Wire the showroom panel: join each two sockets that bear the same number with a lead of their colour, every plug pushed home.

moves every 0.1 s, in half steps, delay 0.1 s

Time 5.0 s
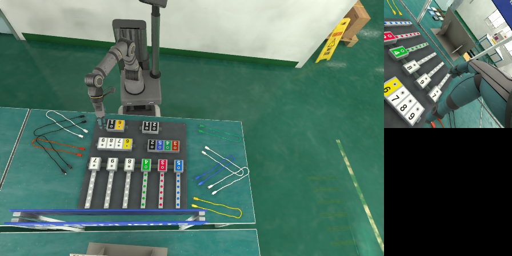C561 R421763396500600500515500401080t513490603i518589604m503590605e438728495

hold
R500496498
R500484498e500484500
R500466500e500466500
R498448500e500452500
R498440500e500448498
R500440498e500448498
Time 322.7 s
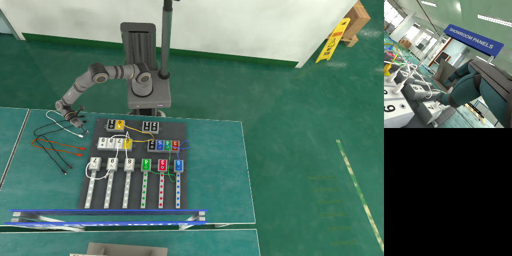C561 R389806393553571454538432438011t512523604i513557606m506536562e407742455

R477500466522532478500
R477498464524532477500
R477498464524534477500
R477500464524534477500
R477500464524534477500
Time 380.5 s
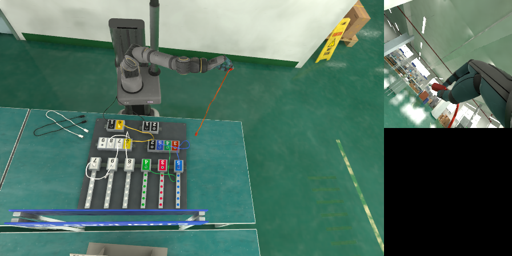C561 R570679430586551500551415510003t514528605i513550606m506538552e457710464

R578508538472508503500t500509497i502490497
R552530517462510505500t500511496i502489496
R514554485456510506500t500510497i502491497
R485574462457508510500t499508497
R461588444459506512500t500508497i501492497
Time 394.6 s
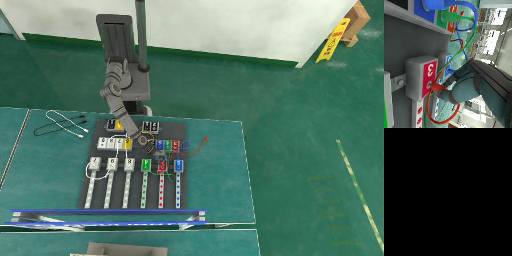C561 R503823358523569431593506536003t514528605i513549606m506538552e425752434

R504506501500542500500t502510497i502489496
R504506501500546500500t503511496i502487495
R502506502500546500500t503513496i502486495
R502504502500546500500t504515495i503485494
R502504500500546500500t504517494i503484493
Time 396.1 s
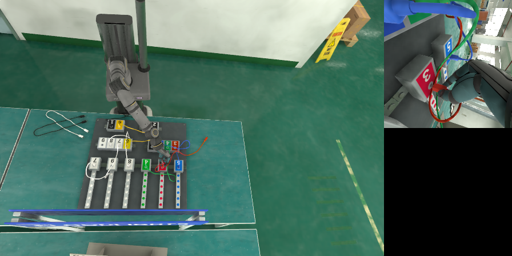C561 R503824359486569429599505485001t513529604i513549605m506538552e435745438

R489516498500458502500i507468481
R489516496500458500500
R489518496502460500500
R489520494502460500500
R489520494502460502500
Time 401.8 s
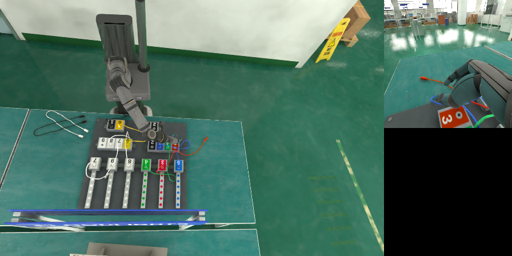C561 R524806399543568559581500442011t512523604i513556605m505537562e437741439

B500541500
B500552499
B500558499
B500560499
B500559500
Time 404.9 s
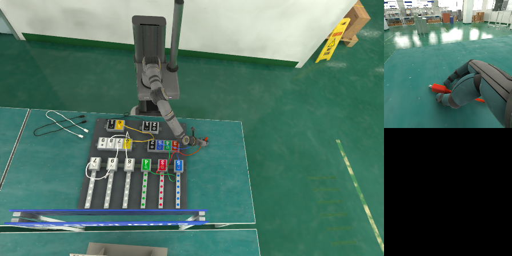C561 R574841414540568561584500445011t513523604i513556605m505537562e490763442

Rt500501501i500498500
R500500500500498500500t500503500i500495500
Rt500504500
Rt499504500i500495500
Rt499504500i500495500
Rt499504500i500495500
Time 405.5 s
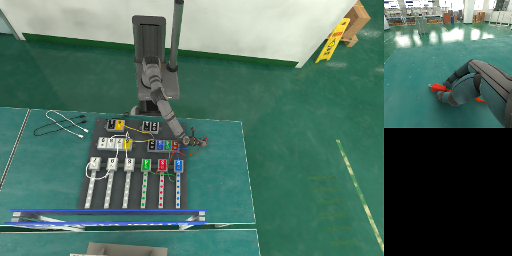C561 R574841414539568562584500446006t513526604i513552605m505537562e490763442

Rt499504500i500497500
Rt500505498i501493497
R498488502t500512496i502487495m500500498
R497470505t501517493i503482492m500500497
R491442508t501515495i502486495
R483424509498498500500t501509497i502491497m500500497
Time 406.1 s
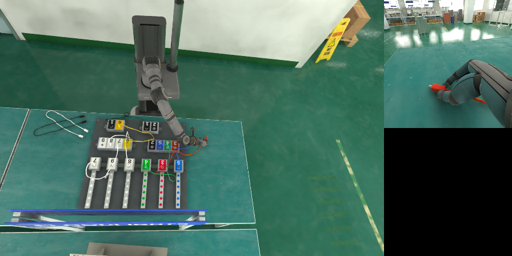C561 R574839414539568562584500446002t513528604i513549605m505537560e489762442

R472408511493492505500t501507498i502492498
R460400514485486509500t501509497i502490496m500500497
R452406513478480514500t501511496i501488495
R445422510473476517500t502513496i502487495m500500498
R442438507472476522500t502515494i503486494m500500498
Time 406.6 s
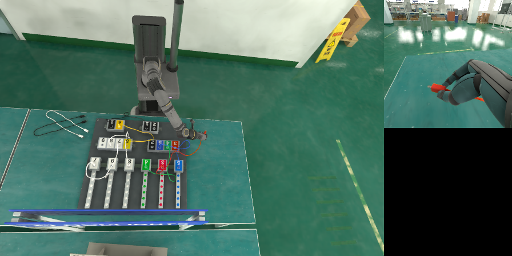C561 R568821416532575558588500452002t513528604i513549605m505537556e484742446

R440450505470478524500t502517494i503484494m500500498
R438460504470480524500i502484493m500500498
R435468500468480524500m500501498
R435476498468484524500t503516494
R434482496468486526500
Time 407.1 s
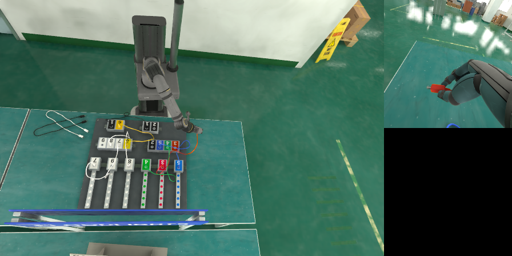C561 R554811417509590542594506466001t512529604i517548605m505538553e482726455

R436488494466490527500
R437494492466490525500
R441500489464494525500
R443506488464496523500t505514495i499485494
R446510486461498522500t505509497i498490496
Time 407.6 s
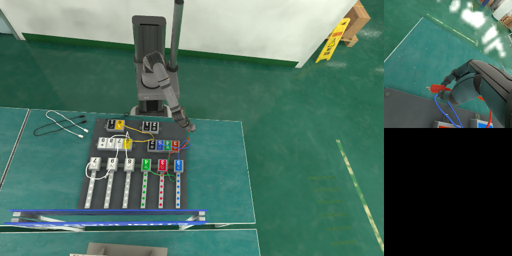C561 R539809415489598517594516471002t512529604i517548605m505538553e481716465

R448514483461500520500t505507498i498492497
R454516482459502518500t503507498i500493498
R457518480458502516500t500507498i500494498
R463520478458504512500t499508498i501493498
R467522478457504510500t499507498i501493498
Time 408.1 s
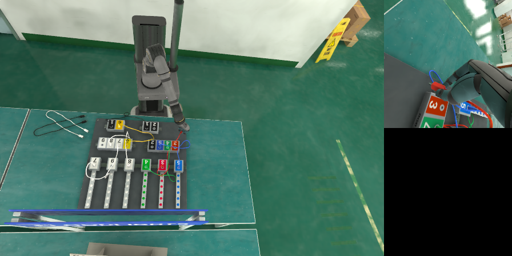C561 R528812410474596488591520465003t517528604i513549605m505538553e482711473

R473522477456504506500i501492497
R477522476456502504500t499508498
R481522473458502502500t499509497i501490496
R484522470458502502500t499508498i501492498
R491522461464502501500t499507498i501493498
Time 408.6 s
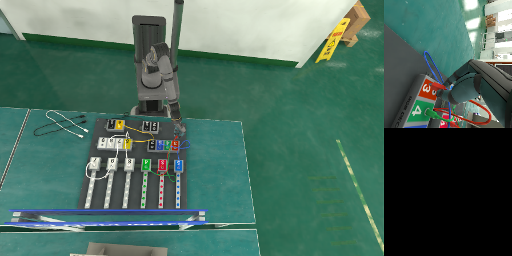C561 R522816405469587461590513458003t516528604i513549605m505538553e488711476

R495522454471502499500t499508497
R502516449482500499500t499507498
R506510454492500500500
R504504469
hold
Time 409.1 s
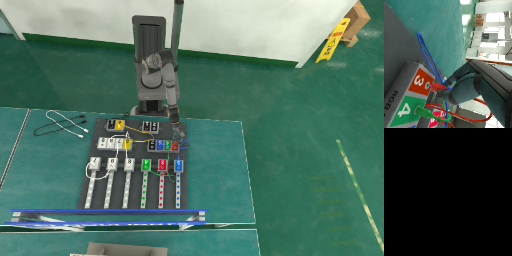C561 R521820395469576443589503455003t515528604i513549606m505538553e494717470

hold
hold
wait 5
R500508500491500504500e507508495
R500512500485500505500e519514494
R500514500485500505500e519514494
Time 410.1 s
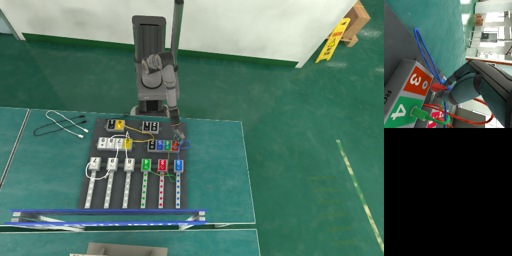C561 R522821392469576443589503455003t514528604i513549606m505538553e495718469

R500508498
R498506498t499508498i501491497
R498506500
R498506500
R498508500500502500500
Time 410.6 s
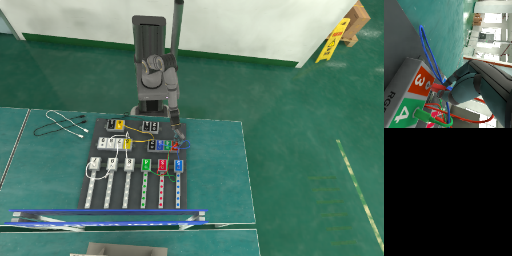C561 R522823392467570437589502455003t513528604i513549606m505538553e497720468

R500508498500516500500
R499506496500530500500t501509498i502490497
R501506496500542502500t502511497i502488496
R499506496502546502500t502512496i502486495
R502506498502546500500t503514495i503484494
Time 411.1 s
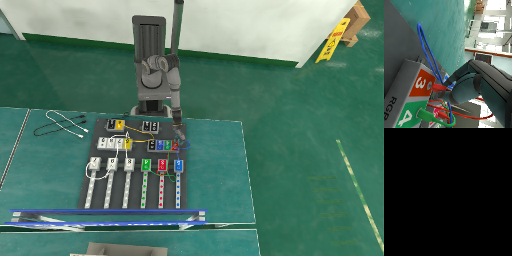C561 R522824392458570442582501443002t512529604i513549606m505538553e503722469

R502506498500546500500t503516494i503483493
R502506498500546500500t503517493i503481492
R500504498500544500500t503517494i503481492
R500504498502532500500
R496506503
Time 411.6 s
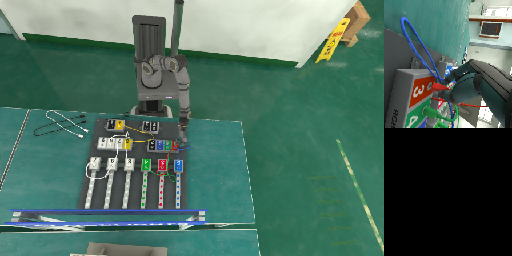C561 R523824391441570459558501418001t512530604i519549606m505538553e513727474

hold
hold
hold
R493508503500486502500t503520492i500477490
R489510506500472502500t504529485i502468482
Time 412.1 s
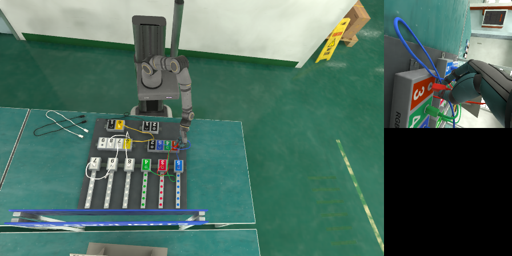C561 R523824392439570464552501414001t512530604i517549606m505538553e514728474

R485512509502464500500t505531483i504467480
R485514509502462500500t506532483i507466479
R485516507504460499500
R487518507504458501500
R487518507504458501500
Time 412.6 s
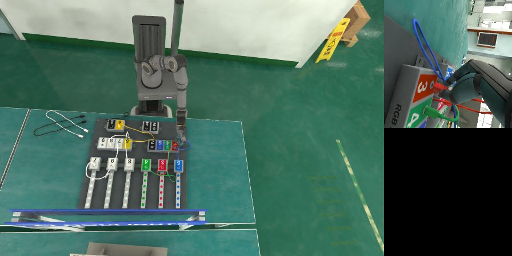C561 R521825392449569449571501429001t511530604i513549606m505538553e511725473

R487520507504460501500
R485518505504460501500
R484516503504462501500
R486516503504474501500
hold
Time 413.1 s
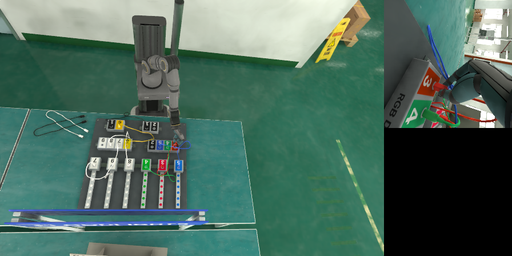C561 R521826393466569436589501454000t512531604i513550606m505538553e501722467

R488516500502496502500
hold
hold
R490514500504500501500
hold
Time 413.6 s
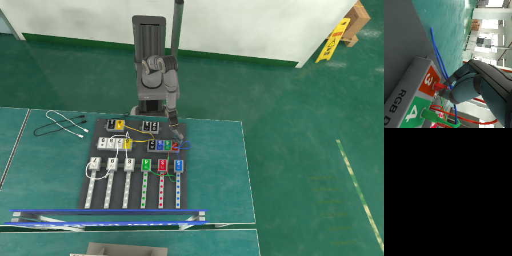C561 R521826393470569434592501460000t513532604i513550606m505538553e499722466

hold
R494508499t503524488i506472486
R498502500t501509497i502490497
R498500502t500499500i500501500
R499500504t500499500i500501500
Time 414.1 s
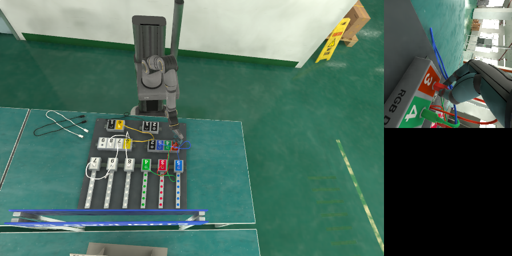C561 R521826393470570435592501460001t513531604i513552606m505538553e498722466

R501498514t500498500i500501500
R505492526t500498500i500501500
R506470533t500494500i500503499m500500501
R505446536502500498500t500494500i500503498m500499505
R499422537506500489500t500495501i500502499m500499504
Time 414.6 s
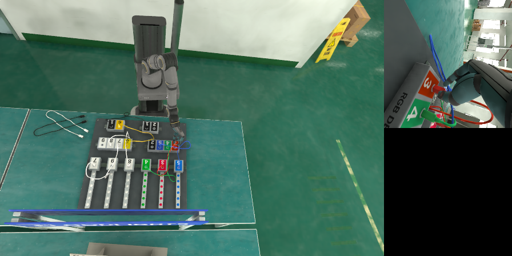C561 R522825397470570435592502460006t512528604i513555606m505538553e498719469

R489414539510498478500t500497501m500499506
R467422533516498468500i500499500m500500503
R446438525517498462500m500501503
R425458514521500459500m500500502
R414476508521502459500m500500502
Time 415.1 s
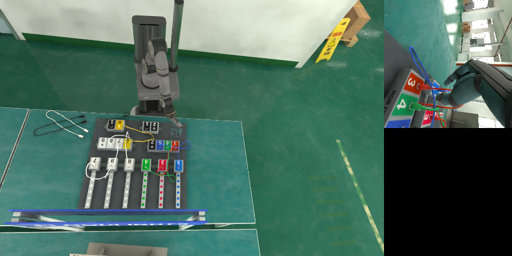C561 R518808404483579441591490460012t512523605i513557605m506537559e484708481

R409490505523504459500
R409496501525504459500m500500501
R409500501525506459500m500500501
R406500499527508460500
R409502501527512462500
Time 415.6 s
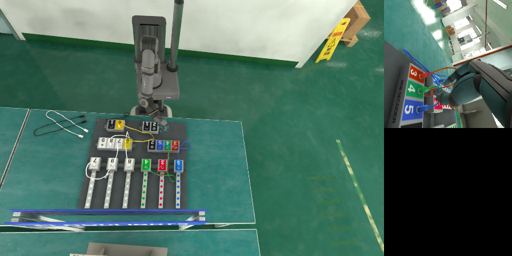C561 R500805406508589455583469454011t512523605i513557605m506537561e473707481

R408500499528512464500
R408500499530514466500
R408500499533514467500
R410502499533514471500
R410502499536514473500
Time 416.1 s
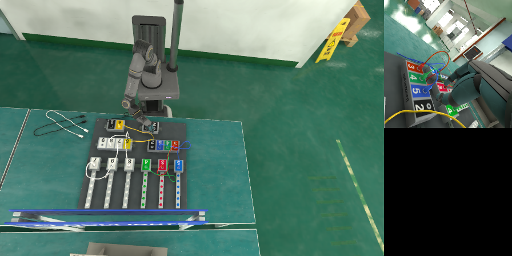C561 R478805407532591475566460437011t512523605i513557605m506537562e465710475

R410502499536514475500
R410502499538512475500
R410502499538512476500
R410502497541510478500
R410502497541508480500
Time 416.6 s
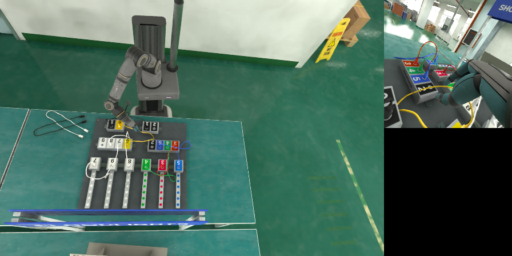C561 R459806407548588496552468421011t512523605i513557605m506537562e457716468

R412500496541506480500
R412502496541506482500
R414502498541504482500
R429502499540502484500
R445502498534500487500
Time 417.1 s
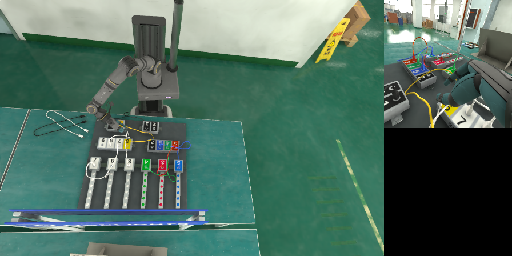C561 R442806407559579518546486412011t512523605i513557605m506537562e448727460

R465502498527498491500
R477502498519498492500
hold
R496500499506500497500
hold
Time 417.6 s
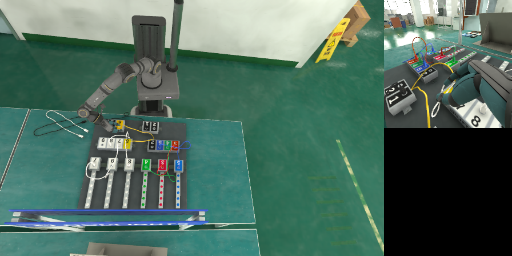C561 R433806407565568533546500411011t512523605i513557605m506537562e442737456

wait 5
R502500498
hold
hold
hold
R500498500 B500499500
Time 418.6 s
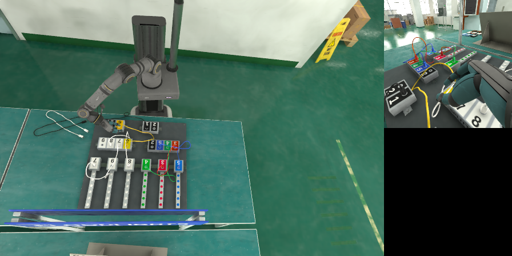C561 R434806407565568534546500411011t512523605i513557605m506537562e442737456

B498494500
B494484500
B490473500
B486463500
B483454500
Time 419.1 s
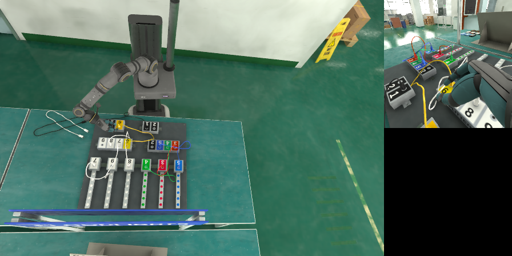C561 R428806408565568534546500411011t512523605i513557605m506537562e435737457

B480446500
B478441500
B477439500
B477439500
B478440500
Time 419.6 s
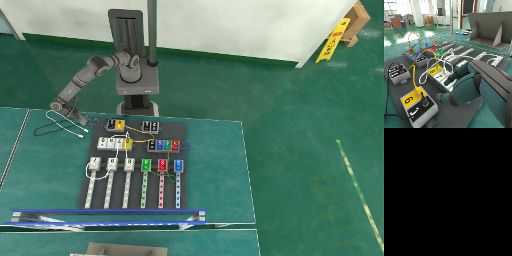C561 R393806416565568534546500411011t512523605i513557605m506537562e405737464

B479444500
B482450500
B484458500
B488467500
B492477500
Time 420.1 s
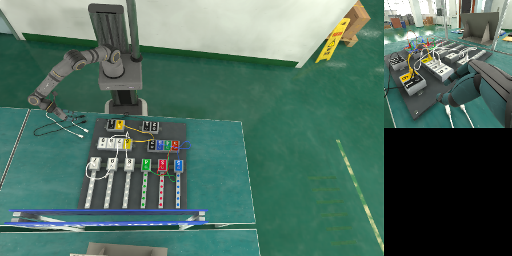C561 R365806421565568534546500411011t512523605i513557605m506537562e375737470

B496489500
hold
hold
hold
hold
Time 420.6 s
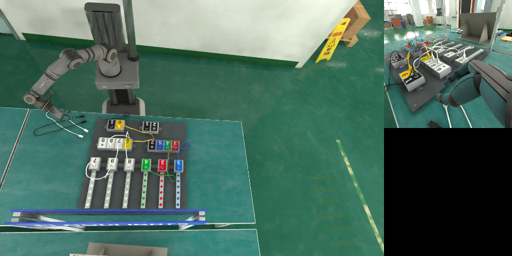C561 R361806422565568534546500411011t512523605i513557605m506537562e369737471

hold
hold
R503512504
R503526507
R505548513
R505564517
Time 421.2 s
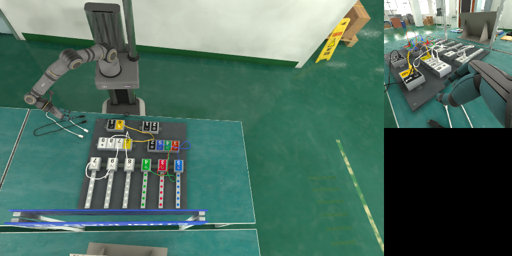C561 R361808423565568534546500411011t512523605i513557605m506537562e369738471

R506582521
R508594523500498500500
R509604525
R506604523
R505590517
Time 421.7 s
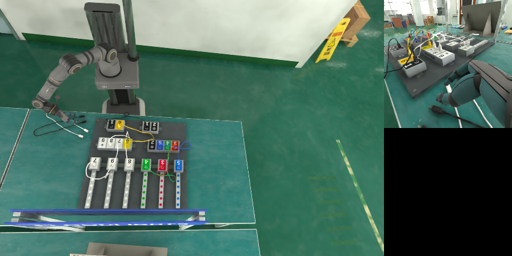C561 R363825427565568535547500412011t512523605i513557605m506537562e367746468

R504570511
R503548506498500502500
R501530504
R500516502
R500506500
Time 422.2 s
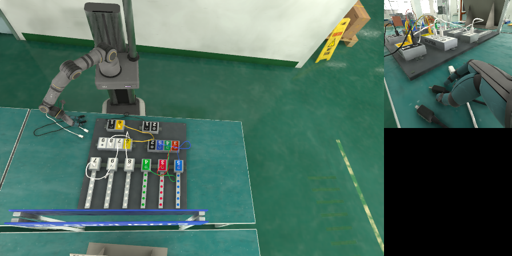C561 R363841430565568534547500412011t512523605i513557605m506537562e364755467

hold
hold
R502502500t499506500i500496500
hold
Ri500495500
Rt499506499i500495500
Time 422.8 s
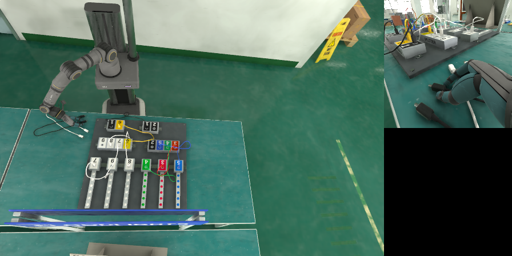C561 R363841430564568534547500412006t514527605i513554605m506537562e364756467

Rt499506499i501495500
Rt499502500
Rt500506498i501493498
R502500500t500512495i502487495m500500497
R498486498t501518493i503482492
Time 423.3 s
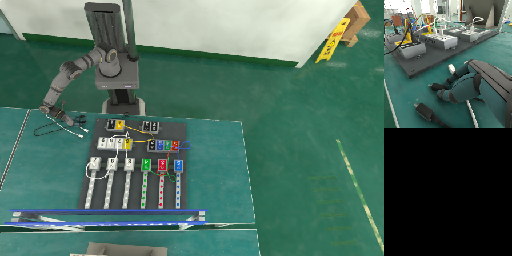C561 R363841430564568534547500412002t514529605i513551606m506537562e364756467

R493468495498502498500
R486442492495504497500t500512496i501489496m500500497
R480422490493506495500t501508498i500494498
R475400486491506496500m500500497
R470384483491508494500
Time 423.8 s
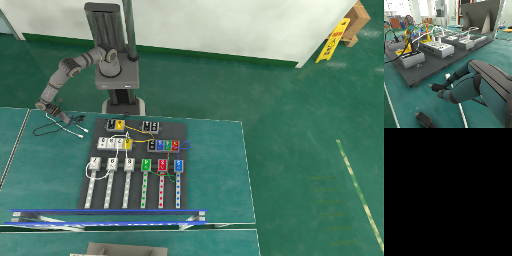C561 R361833429566568531545497411001t513530604i513550605m506537557e364751468

R466374482489510494500m500500498
R464372480487512494500
R464372480484514493500t501509497i501491497m500500498
R464374480482514493500i501492497m500500498e495450538
R461374479482516493500t501510497i501490497
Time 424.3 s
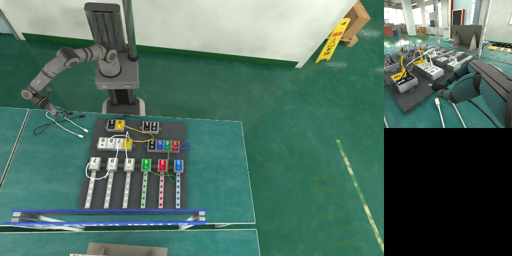C561 R354806424571568520538487408002t514530605i513551605m506537555e365738474

R459374479481516495500t501512496i502488496
R459376477481518495500t501514495i502487495
R459376477477520496500t502515494i503485494
R457378478475522497500t502517493i503484493m500501499
R457378478473524497500i503484494
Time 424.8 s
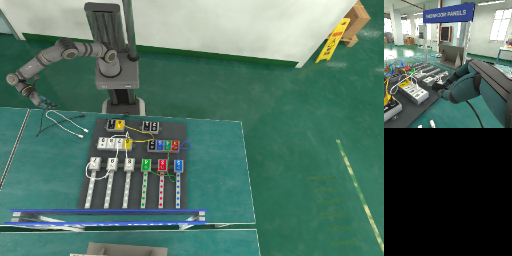C561 R344776418574567497523470407001t514530604i514550605m506537553e364729481

R457378478473524499500
R459376475472526501500
R461376477472528501500
R463376478470528502500
R465376478468528504500
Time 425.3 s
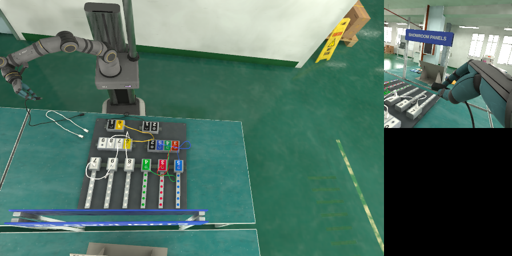C561 R335748413571563469506451413001t514531604i515551605m506538552e364724487

R470376479469528506500
R472378481469530506500
R479380484469532506500
R483386485467532506500
R489390486467534506500
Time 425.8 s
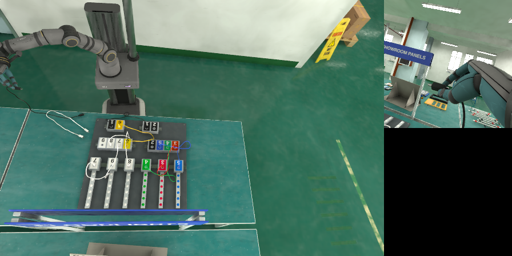C561 R328721408558556441490432427001t514531604i515551605m506538552e367718492

R495392487467532508500
R502392487467532510500
R512386488468528512500t503515494
R522380490468524512500
R535376491470516512500
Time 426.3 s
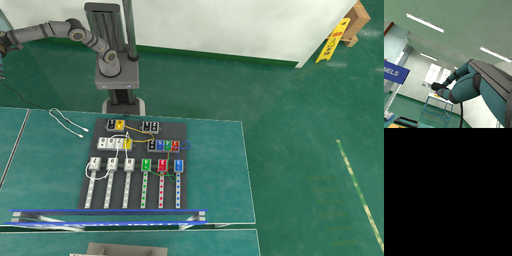C561 R327696404538541417482415450001t515531604i515551605m506538552e375711497

R546378493472510513500
R558382495474506513500
R568388495476504513500
R571400499479502510500
R569410499483502509500
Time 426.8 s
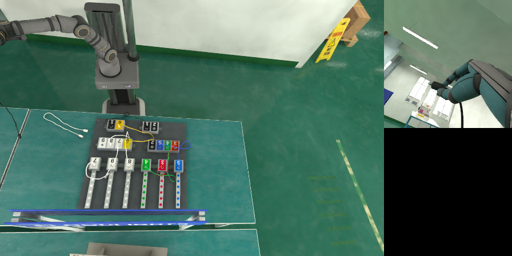C561 R337672403529528408487406467001t516531604i515550605m506538552e382708500

R563424500487500507500
R557434499489500506500
R545448500491500504500t500513495i501486494
R535462500493500503500t499508498i500491497
R520478498t499506498i500493498
